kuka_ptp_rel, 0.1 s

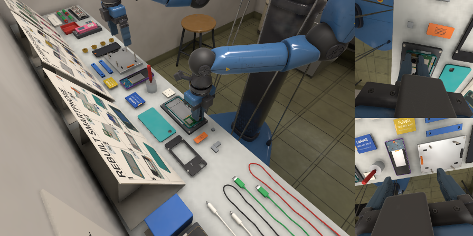R joints 27 4 111 0 -114 -27, 404 -382 184, 0 0 -100, 0 -100 0, 94. L joints -35 -3 93 0 -90 124, 356 24 44, 0 0 -100, 100 0 0, 14. Torso joints 786. Base. Camera 693 349 605, -38 -50 -78, -78 63 -2

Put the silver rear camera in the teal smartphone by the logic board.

L: PTP_REL {A1 -0.11, A2 0.01, A3 -0.63, A4 -0.01, A5 0.61, A6 0.11}
L: GRIP(9.7)
